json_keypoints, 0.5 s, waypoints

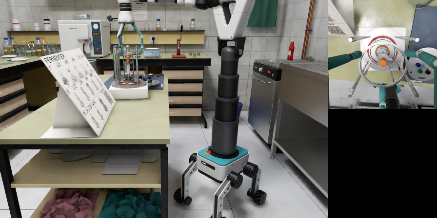R 536 -258 1049, 0 -1 -100, -90 -43 1, 108, tips 0 -58 199, 53 32 200, -52 30 200. Base. Camera 1223 870 1157, -61 -74 -30, -77 64 0
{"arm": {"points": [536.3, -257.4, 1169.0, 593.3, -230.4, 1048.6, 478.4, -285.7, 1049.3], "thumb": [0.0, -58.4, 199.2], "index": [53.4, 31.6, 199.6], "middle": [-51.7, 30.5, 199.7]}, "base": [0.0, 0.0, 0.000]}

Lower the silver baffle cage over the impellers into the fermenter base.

{"arm": {"points": [536.5, -257.4, 1167.5, 599.1, -227.5, 1047.1, 472.7, -288.4, 1047.9], "thumb": [0.0, -67.7, 199.1], "index": [60.4, 35.6, 199.4], "middle": [-58.7, 34.4, 199.6]}, "base": [-0.1, 0.0, 0.000]}
